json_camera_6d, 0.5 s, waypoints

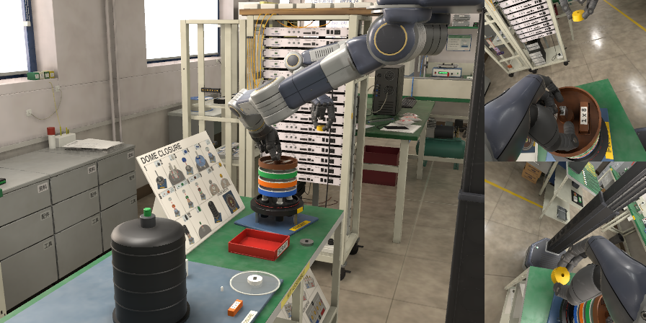R 273 -122 1787, 0 97 25, 71 17 -68, 24, tips 15 25 124, 24 64 125, 6 63 126, -10 42 56, -22 42 51. L 116 -8 1640, 37 92 15, -22 24 -95, 23, tips 17 -21 107, 16 -73 107, 6 -43 74, -10 -40 66, -21 -39 60. Base. Camera 611, 0 -97 -25
{"right": {"position": [0.273, -0.122, 1.787], "rotation": [0.701, -0.175, 0.691, 0.713, 0.175, -0.679], "gripper": 0.024, "thumb": [0.015, 0.025, 0.124], "index": [0.024, 0.064, 0.125], "middle": [0.006, 0.063, 0.126], "ring": [-0.010, 0.042, 0.056], "little": [-0.022, 0.042, 0.051]}, "left": {"position": [0.116, -0.008, 1.640], "rotation": [0.905, -0.314, -0.288, -0.219, 0.238, -0.946], "gripper": 0.023, "thumb": [0.017, -0.021, 0.107], "index": [0.016, -0.073, 0.107], "middle": [0.006, -0.043, 0.074], "ring": [-0.010, -0.040, 0.066], "little": [-0.021, -0.039, 0.060]}, "base": [0.000, 0.000, 0.000]}

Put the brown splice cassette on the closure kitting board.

{"right": {"position": [0.273, -0.122, 1.788], "rotation": [0.701, -0.175, 0.691, 0.713, 0.175, -0.679], "gripper": 0.009, "thumb": [0.016, 0.042, 0.120], "index": [0.022, 0.054, 0.122], "middle": [0.006, 0.057, 0.123], "ring": [-0.011, 0.042, 0.056], "little": [-0.021, 0.042, 0.051]}, "left": {"position": [0.115, 0.009, 1.645], "rotation": [0.906, -0.311, -0.286, -0.217, 0.238, -0.947], "gripper": 0.023, "thumb": [0.016, -0.020, 0.107], "index": [0.016, -0.073, 0.107], "middle": [0.006, -0.043, 0.074], "ring": [-0.010, -0.040, 0.066], "little": [-0.021, -0.039, 0.060]}, "base": [0.000, 0.000, 0.000]}
